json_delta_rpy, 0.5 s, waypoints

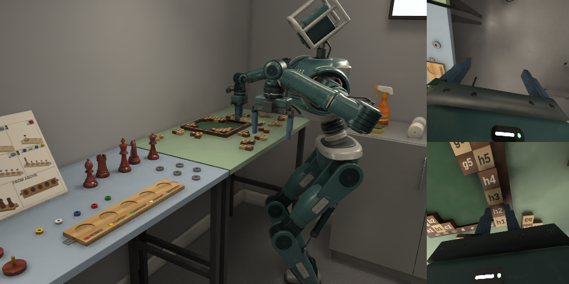R 354 -407 854, 0 0 -100, -50 -87 0, 28. L 266 439 1013, 0 1 -100, -86 50 0, 110. Base. Camera 406 1660 1373, 4 -95 -31, -100 -5 2

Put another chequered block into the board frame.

{"right": {"position": {"x": 1.0, "y": 1.6, "z": -0.5}, "rotation": {"roll": 0.0, "pitch": -0.1, "yaw": 0.0}, "grip": 0.16}, "base": {"forward": 0.1, "left": 0.2, "turn_left": 0.0}}
